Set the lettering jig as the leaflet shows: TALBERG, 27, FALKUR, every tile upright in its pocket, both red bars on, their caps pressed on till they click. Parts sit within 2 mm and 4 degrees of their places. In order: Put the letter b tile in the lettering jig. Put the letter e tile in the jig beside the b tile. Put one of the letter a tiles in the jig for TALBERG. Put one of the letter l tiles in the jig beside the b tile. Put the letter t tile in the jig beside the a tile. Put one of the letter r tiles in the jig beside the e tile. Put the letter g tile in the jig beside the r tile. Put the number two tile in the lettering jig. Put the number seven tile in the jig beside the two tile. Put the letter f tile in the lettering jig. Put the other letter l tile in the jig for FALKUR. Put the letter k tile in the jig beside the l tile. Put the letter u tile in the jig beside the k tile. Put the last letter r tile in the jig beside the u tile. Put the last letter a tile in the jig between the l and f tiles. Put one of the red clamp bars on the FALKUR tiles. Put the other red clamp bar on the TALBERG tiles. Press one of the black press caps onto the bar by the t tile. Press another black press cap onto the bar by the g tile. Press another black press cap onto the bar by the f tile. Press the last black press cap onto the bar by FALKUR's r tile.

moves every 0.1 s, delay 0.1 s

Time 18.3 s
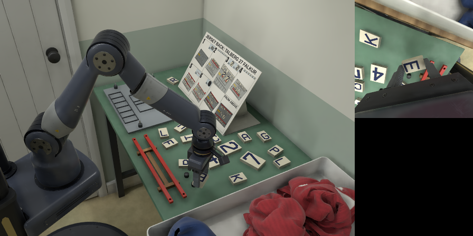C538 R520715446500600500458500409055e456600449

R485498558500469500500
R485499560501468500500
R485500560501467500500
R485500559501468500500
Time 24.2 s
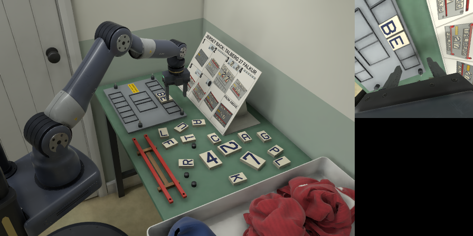C538 R501715561500600500595500532070e449618506

R540499455500511500500
R534499461500509500500
R525502471500507499500
R516507481500505499500
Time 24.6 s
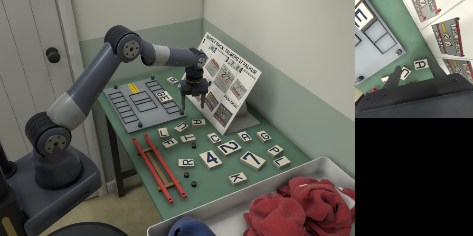C538 R518715542499600500599501516070e458618496

R508509489
R503508495499501500500
R500505499
hold
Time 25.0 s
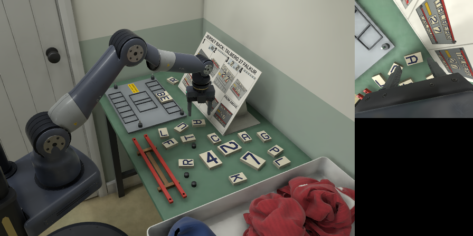C538 R523718537500600500599500511070e461620494

hold
hold
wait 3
R499500499
hold
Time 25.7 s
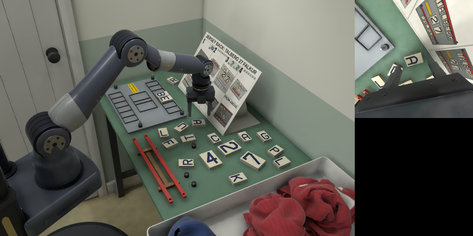C538 R523719537500600500599500511070e461621495

hold
hold
R499504499
R499509499
R499514498
